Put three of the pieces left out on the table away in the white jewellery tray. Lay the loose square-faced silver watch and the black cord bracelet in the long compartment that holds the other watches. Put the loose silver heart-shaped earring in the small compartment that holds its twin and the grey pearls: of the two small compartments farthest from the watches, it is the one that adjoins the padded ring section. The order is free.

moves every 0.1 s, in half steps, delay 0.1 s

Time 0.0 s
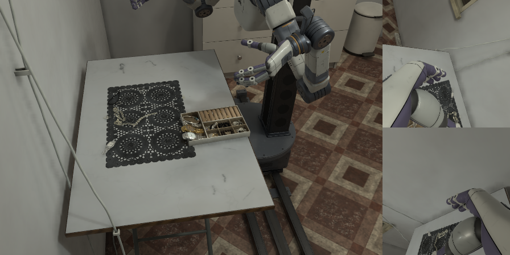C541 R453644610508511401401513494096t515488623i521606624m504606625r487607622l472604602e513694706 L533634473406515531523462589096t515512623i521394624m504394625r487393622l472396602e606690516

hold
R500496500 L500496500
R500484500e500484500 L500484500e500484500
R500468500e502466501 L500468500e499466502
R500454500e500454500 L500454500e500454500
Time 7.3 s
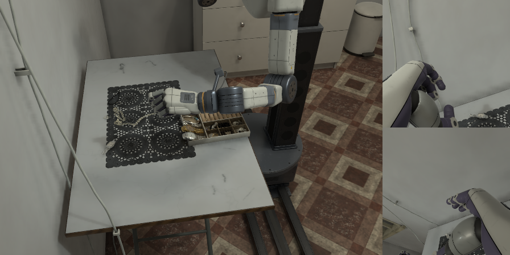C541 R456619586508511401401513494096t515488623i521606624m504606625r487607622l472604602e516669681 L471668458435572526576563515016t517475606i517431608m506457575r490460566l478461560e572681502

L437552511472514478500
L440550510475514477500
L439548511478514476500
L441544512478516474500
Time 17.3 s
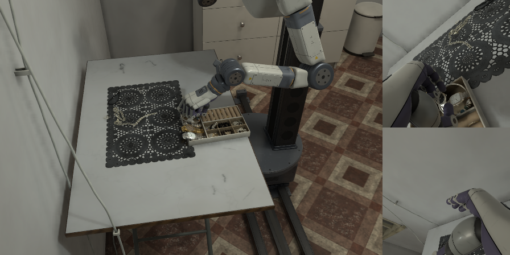C541 R457619586508511401401513494096t515488623i521606624m504606625r487607622l472604602e516669681 L497706496484599497597516520011t517471606i517435608m506457574r490459565l479461559e606679519

L443458502495504533500t500499500i500501500m500500501r500500501l500500501
L433462509494502536500t500499499i500503499m500500499r500500499l500500499e480510507
L427464520493504538500t500500501i500502500m500500501r500500501l500500501e478508500
L420472536493504538500t501500500e472512504
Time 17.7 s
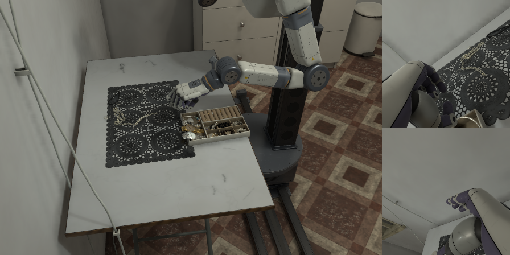C541 R456619586508511401401513494096t515488623i521606624m504606625r487607622l472604602e516669681 L484697498461592493590539517008t517469606i518437607m506457574r490460565l478461559e603681519

L418484551493504534500t500499501e464514504
L419494566494506526500t500498499i500502499m500499500r500500499l501500500e452516506
L419498575496506516500t500499500i500500501r499500500e439518505
L418498577498504506500e426516502
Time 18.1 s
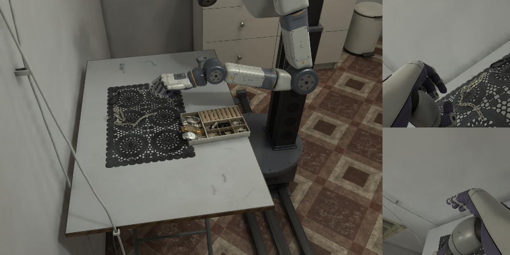C541 R457619586508511401401513494096t515488623i521606624m504606625r487607622l472604602e516669681 L467693507443582491581557512006t518469606i518438607m506457574r490460566l479461560e595683520

L417500576499504493500i500499501e409512490
L416502573499504482500e392506483
L417506570500506474500r501500500e379500484
L422514563503506467500m500501500e374490485
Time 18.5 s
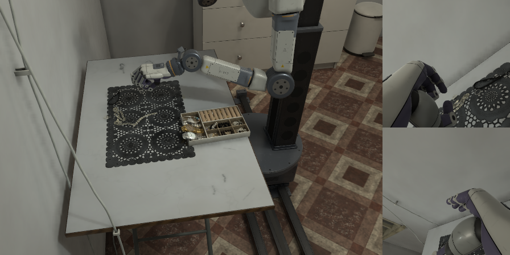C541 R457619586508511401401513494096t515488623i521606624m504606625r487607622l472604602e516669681 L447693525448585492585553508007t518468606i518438608m506456574r489460566l479461560e575686519

L428524554505504463500e375480489
L434532544505504461500e382470486
L441536538505504461500e391466496
L446538532505504463500e400462500
